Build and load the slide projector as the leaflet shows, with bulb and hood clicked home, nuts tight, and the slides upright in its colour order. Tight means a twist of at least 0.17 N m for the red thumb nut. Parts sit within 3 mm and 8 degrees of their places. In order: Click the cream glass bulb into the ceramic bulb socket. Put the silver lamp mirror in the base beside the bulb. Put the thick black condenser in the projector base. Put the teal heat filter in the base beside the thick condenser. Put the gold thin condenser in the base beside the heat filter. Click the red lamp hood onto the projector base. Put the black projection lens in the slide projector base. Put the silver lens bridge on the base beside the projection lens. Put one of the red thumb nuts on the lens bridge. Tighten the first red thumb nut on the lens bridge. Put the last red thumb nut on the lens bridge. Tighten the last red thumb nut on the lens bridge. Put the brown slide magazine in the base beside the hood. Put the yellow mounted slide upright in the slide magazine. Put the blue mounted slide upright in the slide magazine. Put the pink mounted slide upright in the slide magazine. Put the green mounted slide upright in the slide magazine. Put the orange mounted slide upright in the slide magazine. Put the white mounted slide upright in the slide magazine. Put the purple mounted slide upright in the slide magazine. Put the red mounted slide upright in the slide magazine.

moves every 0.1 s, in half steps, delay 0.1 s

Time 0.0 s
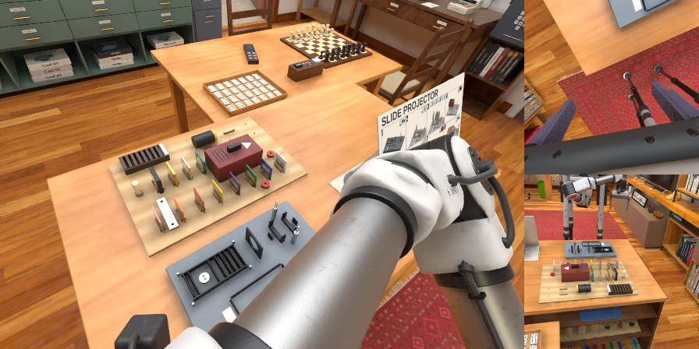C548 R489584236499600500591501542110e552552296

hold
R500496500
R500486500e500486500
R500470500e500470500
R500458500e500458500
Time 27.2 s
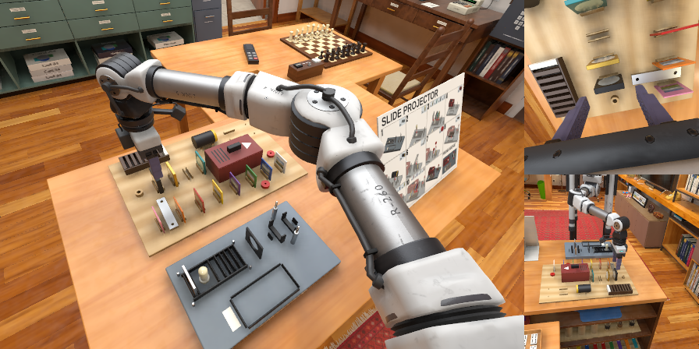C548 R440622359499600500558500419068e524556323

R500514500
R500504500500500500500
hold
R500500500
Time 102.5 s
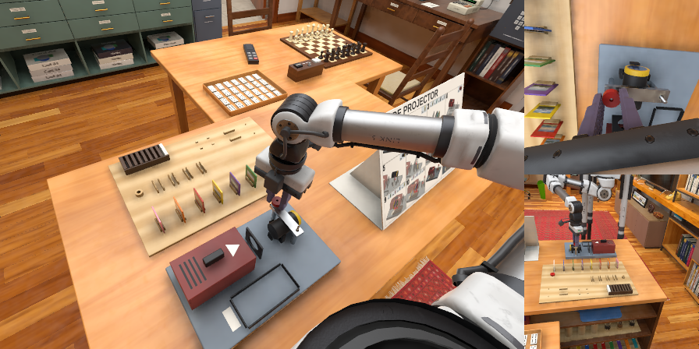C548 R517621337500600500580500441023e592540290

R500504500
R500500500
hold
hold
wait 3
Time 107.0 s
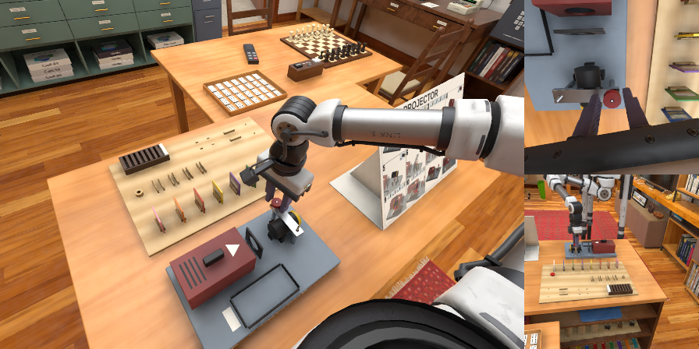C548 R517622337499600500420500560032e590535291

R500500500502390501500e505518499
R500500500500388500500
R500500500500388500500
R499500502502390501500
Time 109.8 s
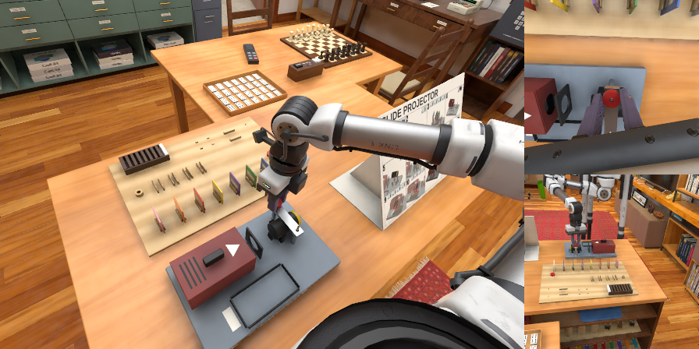C548 R517622337500600500563500577024e593545290

R498500499500546500500
R498500499499588502500
R498500499499608502500
R500500500498612499500
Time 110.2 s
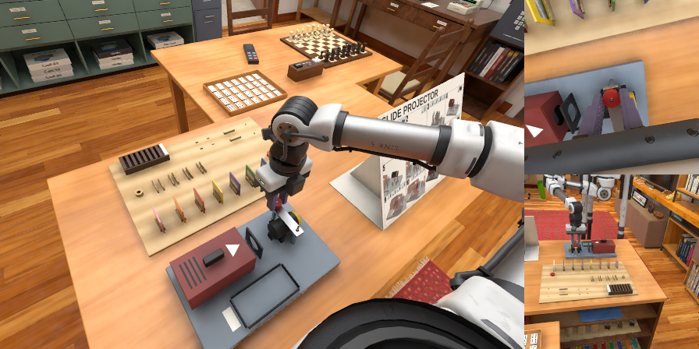C548 R517622337499600501585500552024e593545290

R500500500497610501500
R500500500499610502500
R500500500500612500500
R500500500500612500500
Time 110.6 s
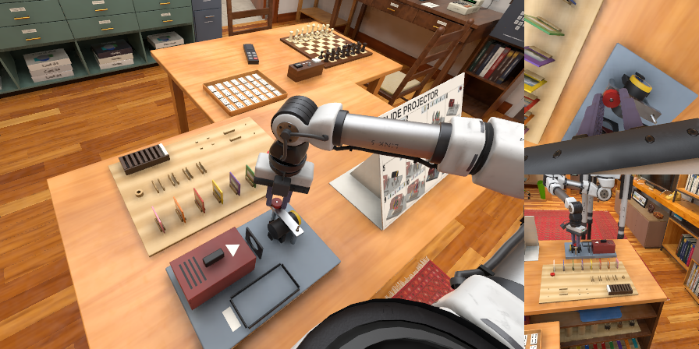C548 R517622337499600500596501472024e593544290

R500500500500610500500
R500500500498610499500
R501500498497612501500
R501500498498612499500e500498500
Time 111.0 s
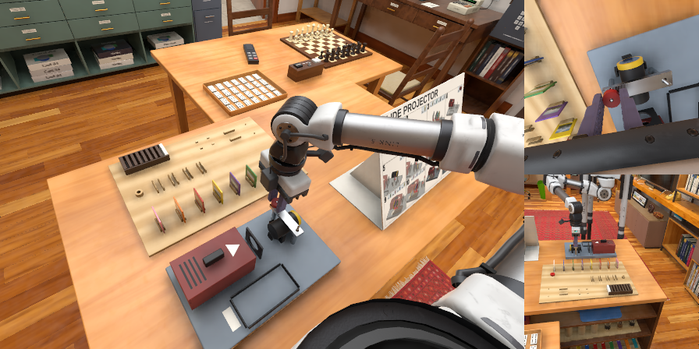C548 R517622337499600501544501410024e593542290

R501500498498612499500
R501500498498610499500
R501500498498610499500
R501500498497612501500
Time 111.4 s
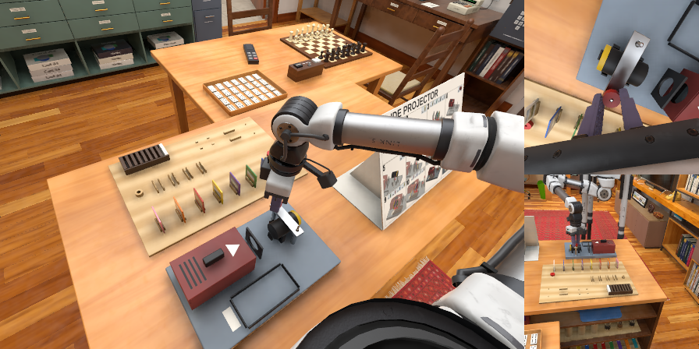C548 R517622337499600501462501407024e592541290

R501500498497612501500
R501500498497610501500
R499500497497610501500
R499500497497612501500
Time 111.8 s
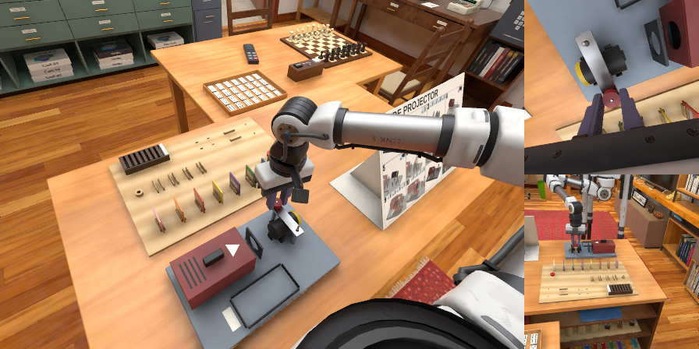C548 R517622337499600501406500466024e592538290

R499500497497612501500
R501500498497610501500
R501500498497610501500e497494501
R499500497497612501500
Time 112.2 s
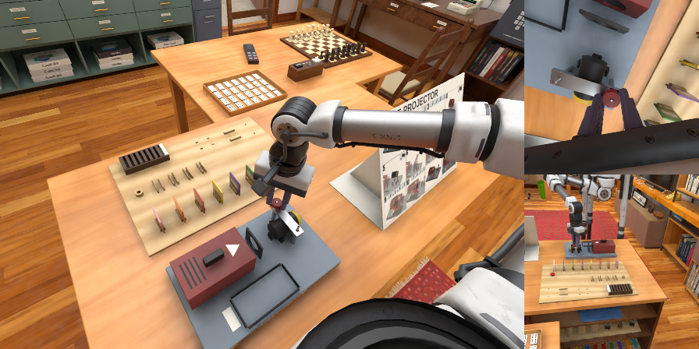C548 R517622337500600501411499546024e591535291

R499500497497612501500
R499500497497610501500
R501500498498610499500
R501500498498604499514
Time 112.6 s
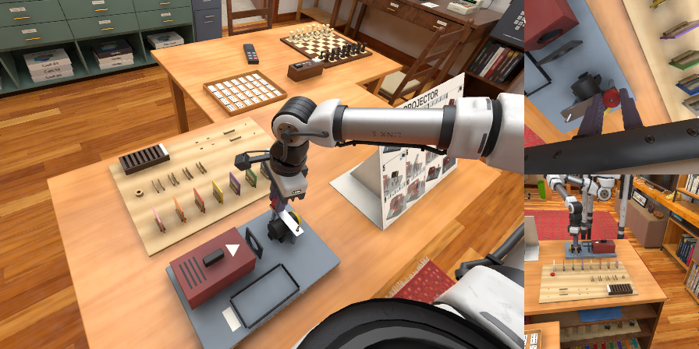C548 R517622337499600501475499597024e590533291

R501500498498566499508
R499500497498526499500
hold
R500498500
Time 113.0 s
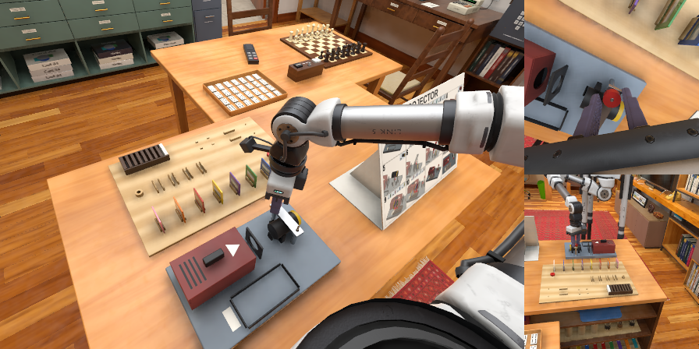C548 R517622337500600501526499597037e589530291

hold
hold
hold
hold
R500500500500454500500e508516498
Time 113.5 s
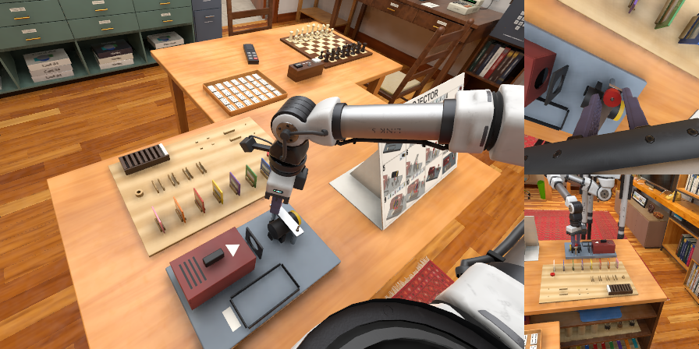C548 R517622337500600500526500597032e588530291

R500500500502406501500
R500500500502390501500
R500500500500390500500
R500500500500388500500
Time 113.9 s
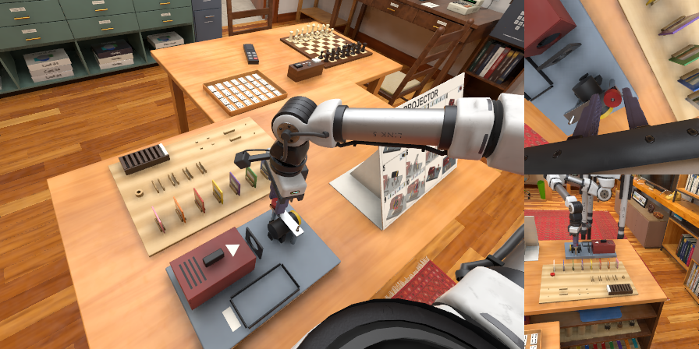C548 R517622337499600501462499592032e590533290

R499500502500388500500
R500500500502388501500
R500500500502390501500
R500500500500390500500
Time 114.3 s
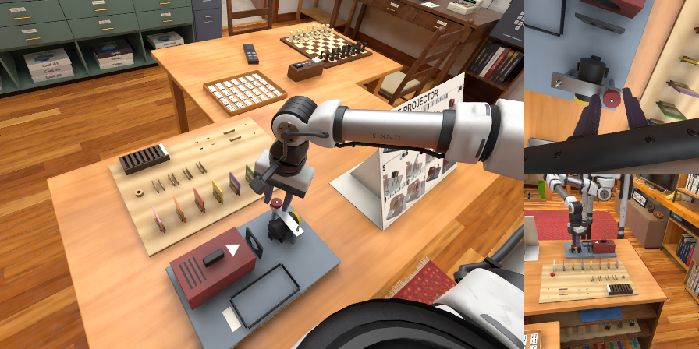C548 R517622337499600501406499533032e591536290

R500500500500388500500
R500502500502388501500
R500502500502390501500e505518499
R500500500500390500500
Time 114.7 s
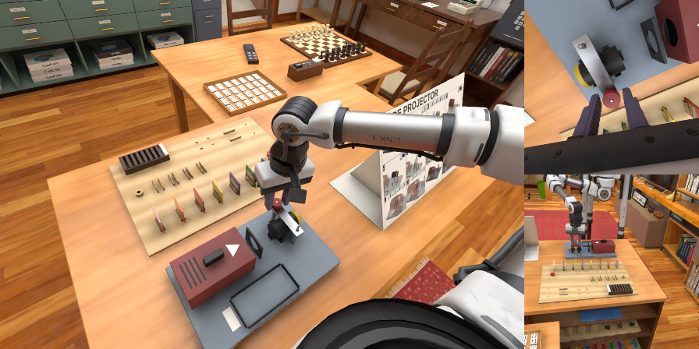C548 R517622337499600500412499452032e592538290

R500500500500388500500
R500500500502388501500
R500500500502390501500
R500500500500390500500
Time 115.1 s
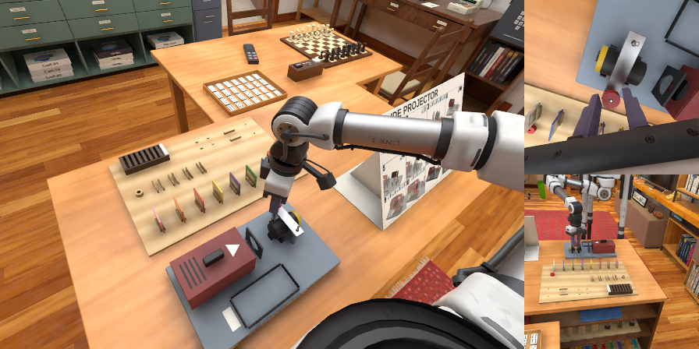C548 R517622337499600500476500403032e592541290

R500500500500388500500
R500500500502388501500
R500500500502390501500
R500500500500390500500e502514501
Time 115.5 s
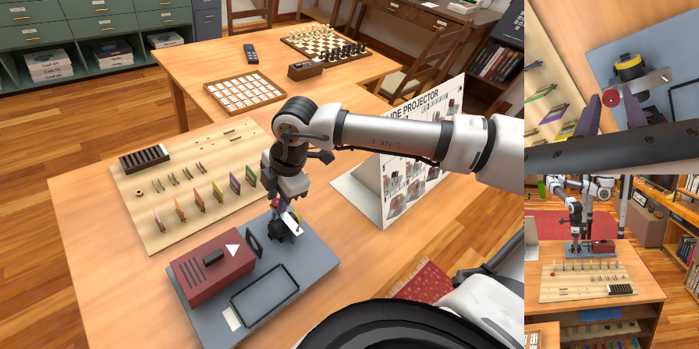C548 R517622337499600501556501417032e593542290

R500500500500388500500
R500500500500388500500
R500498500502390501500
R500500500502390501500
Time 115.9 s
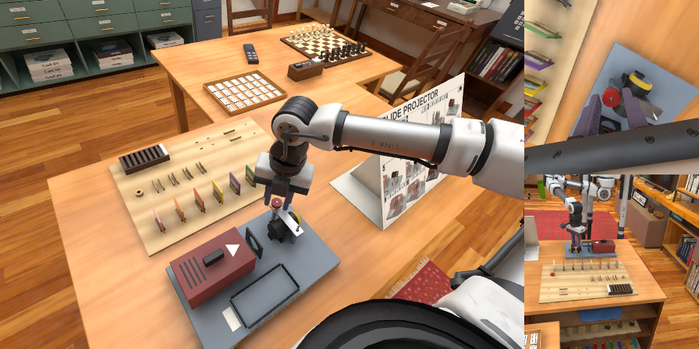C548 R517622337499600500599501486032e593544290

R500500500501388498500
R500500500501388498500
R499500502500396500500
R500500500500436500500
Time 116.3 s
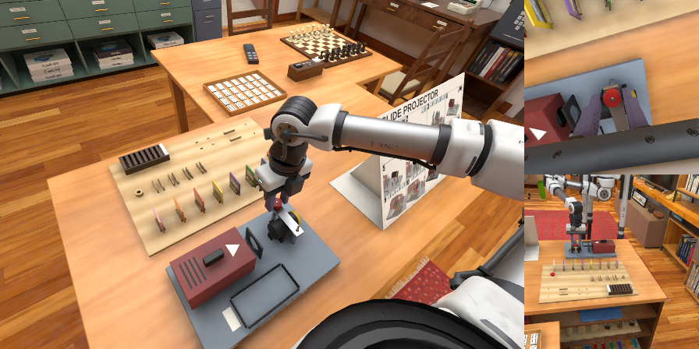C548 R517622337500600500577500564032e593545290

R500500500500478500500
hold
R500500500500500500481
hold
hold
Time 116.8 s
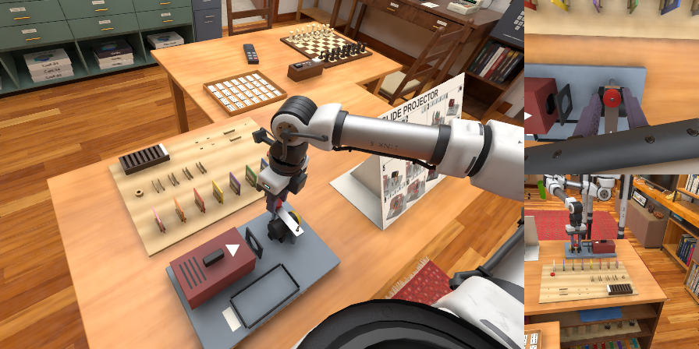C548 R517622337500600500563500577032e593545290

hold
R498500499500508500500
R498500499499546502500
R498500499499588502500
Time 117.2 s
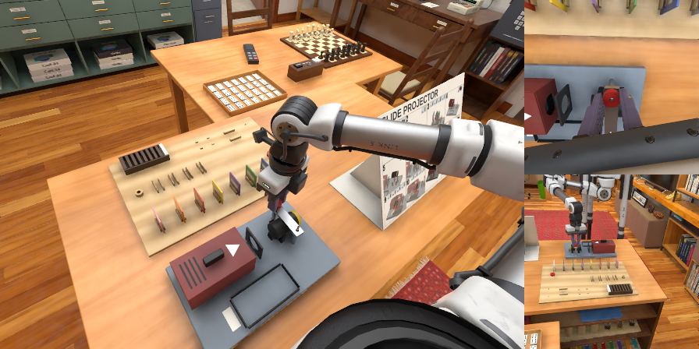C548 R517622337500600500565500576023e593545290

R500500500500608500500e500502500
R500500500500610500500
R500500500498610499500
R500500500498612499500
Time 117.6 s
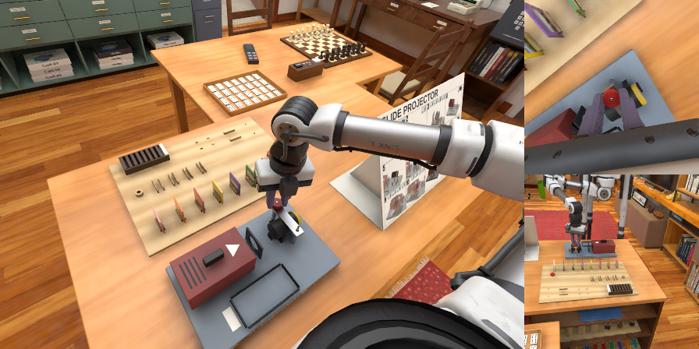C548 R517622337499600501599500513023e593545290

R500500500500612500500
R500500500500610500500
R500500500498610499500
R500500500498612499500
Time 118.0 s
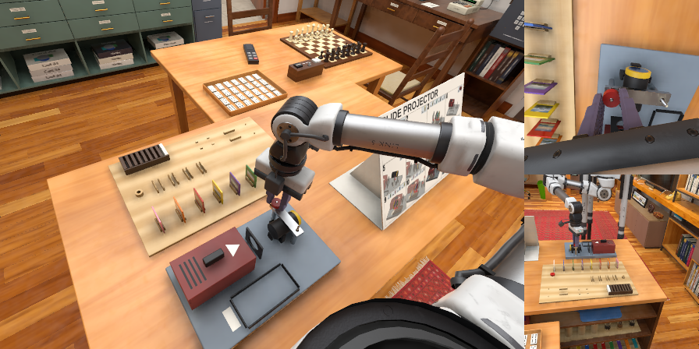C548 R517622337499600501576501435023e593543290

R501500498498612499500
R501500498498610499500
R501500498497610501500
R501500498497612501500
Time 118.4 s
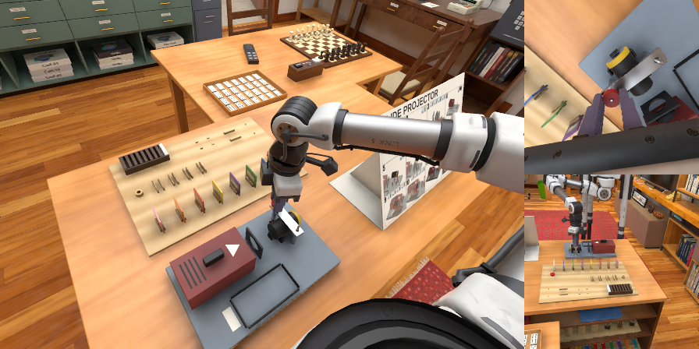C548 R517622337500600501504501400023e592541290

R501500498497612501500e497496501
R501500498498610499500
R501500498497610501500
R501500498497612501500
